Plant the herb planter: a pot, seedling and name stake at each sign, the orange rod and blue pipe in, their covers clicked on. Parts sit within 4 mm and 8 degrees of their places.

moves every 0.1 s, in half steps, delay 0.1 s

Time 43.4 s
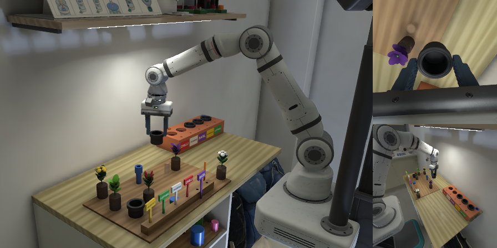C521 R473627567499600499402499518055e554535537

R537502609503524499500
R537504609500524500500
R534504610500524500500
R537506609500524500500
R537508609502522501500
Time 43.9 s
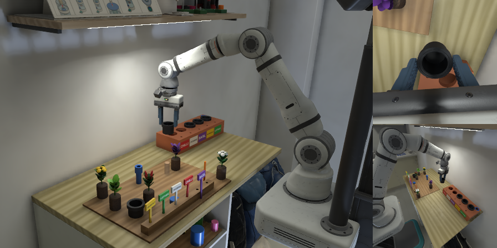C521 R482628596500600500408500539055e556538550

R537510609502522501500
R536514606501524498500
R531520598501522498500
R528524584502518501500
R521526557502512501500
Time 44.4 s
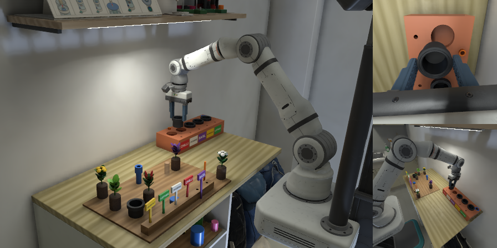C521 R491632623500600500418500557055e556546564

R511524532
R503514514
hold
hold
hold
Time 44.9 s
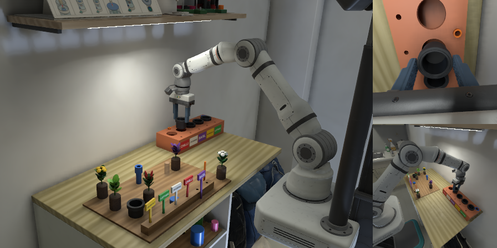C521 R493636629500600500420499560055e556548567

hold
hold
R501508498
R501516498
R500520500
R500518500
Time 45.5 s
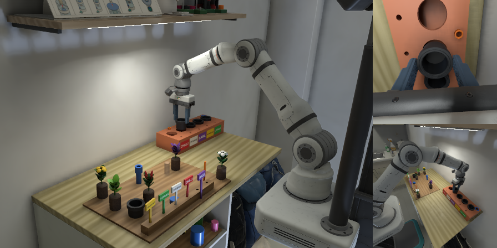C521 R494638629500600500420500560055e555548567

R500522500
R500528500
R500530500
R501528498500500500511
R501516498
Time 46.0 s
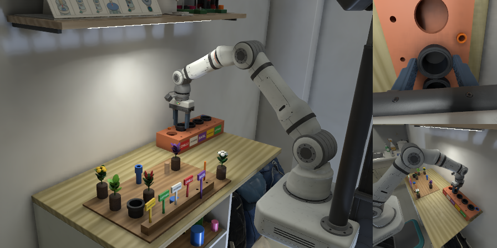C521 R493645629500600500420500560055e554551569

hold
hold
hold
hold
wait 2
R500488496
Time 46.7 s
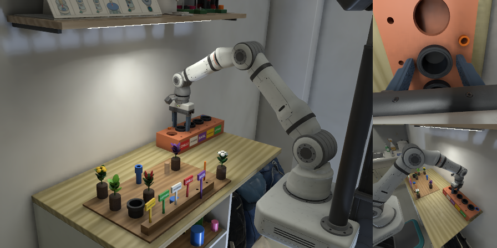C521 R493647629500600500420500560066e554551569

R498476489
R495466470500496500500
R488466448500492500504
R483468423500486500500
R479470404500482500500
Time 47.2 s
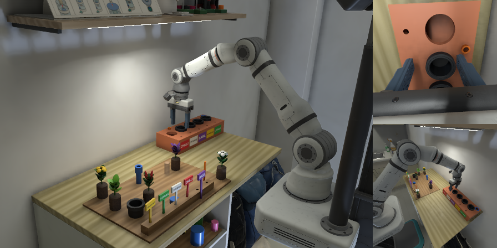C521 R491639619500600501417499556070e555545562

R479472393500480500500
R477476393498480499500
R477480393498480499500
R477482393498482499500
R478482391500482500500
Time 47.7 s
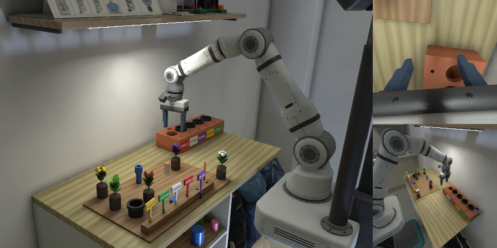C521 R485633591500600500408500540070e557536547

R478484391500480500500
R476486392498480499500
R476486392497480501500
R477486393499480502500
R478486391500480500500
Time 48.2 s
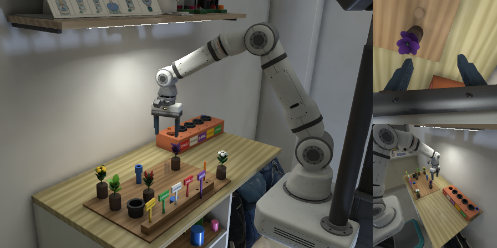C521 R479630562499600500403499523070e558531533

R478488391498480499500
R476488392498480499500
R476488392499480502500
R476488390499480502500
R476488390498480499500
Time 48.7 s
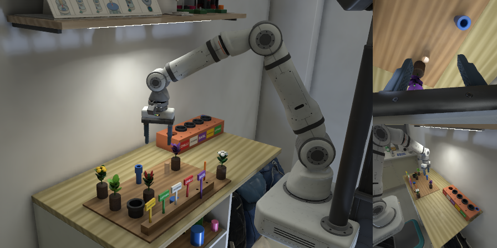C521 R473627533499600500400499505070e557530522

R477488393498480499500
R477492393498480499500
R476494390500482500500
R476502390500482500500
R477512394499480502500
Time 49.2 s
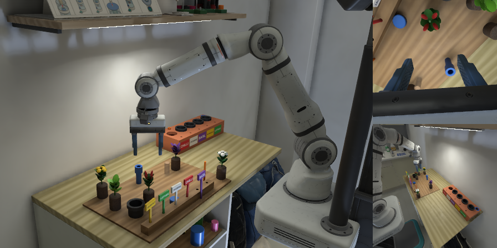C521 R467625505500600500401500487070e553532511

R481524405497482501500
R483536418498484499500
R485548434498488499500
R490558449500492500500
R495562464499494502500
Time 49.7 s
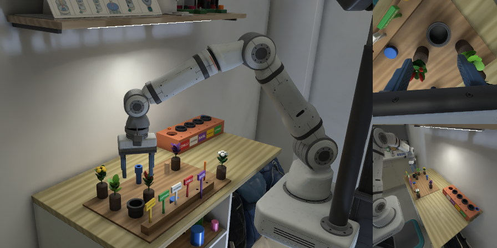C521 R463635485500600500403500475070e545538503

R496564477
R498554489
R500538496
R501518498
hold
